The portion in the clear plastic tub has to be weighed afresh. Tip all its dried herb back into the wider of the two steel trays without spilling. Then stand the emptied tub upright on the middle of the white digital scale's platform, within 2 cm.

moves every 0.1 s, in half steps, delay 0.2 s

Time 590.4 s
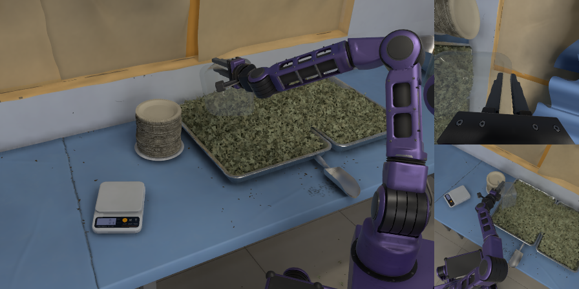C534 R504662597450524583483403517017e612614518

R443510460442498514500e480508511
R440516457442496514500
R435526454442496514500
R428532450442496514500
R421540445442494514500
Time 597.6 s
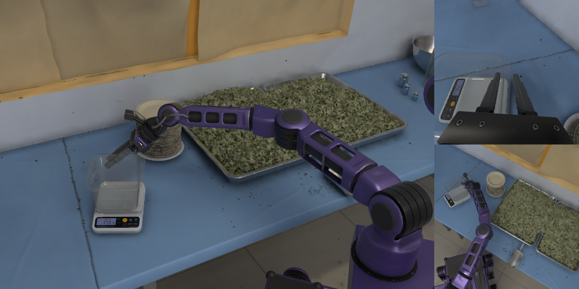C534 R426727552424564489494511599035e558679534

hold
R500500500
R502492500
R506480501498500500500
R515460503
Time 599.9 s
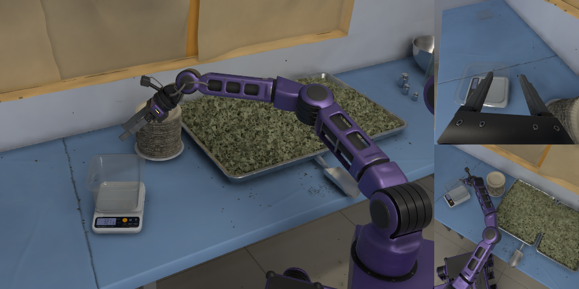C534 R439700554424564488494512599060e572663539

hold
hold
hold
hold
hold
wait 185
done
